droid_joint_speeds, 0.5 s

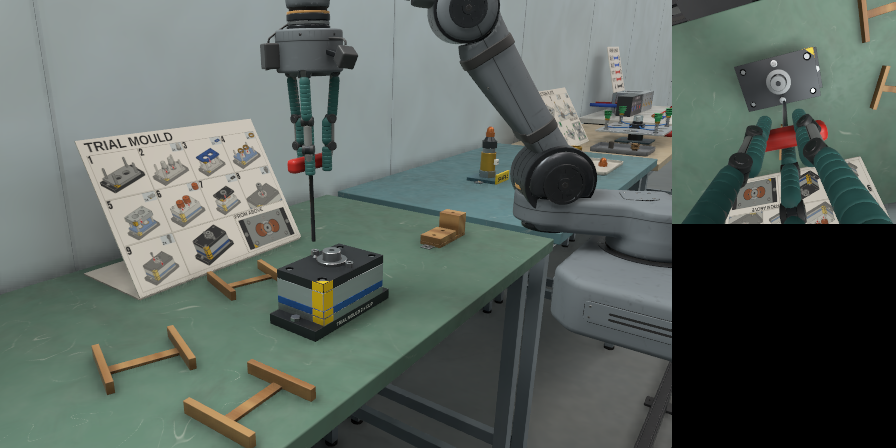R joints -21 -16 25 55 -43 125 -36, 501 288 246, -2 0 -100, -49 87 1, 29. Torso joints 696. Base. Camera -65 922 411, 60 -74 -30, -77 -63 -1

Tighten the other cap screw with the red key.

[0.12, -0.16, 0.04, -0.07, -0.05, 0.06, -2.04, 0.84, 0.000, 0.000, 0.000, 0.000]
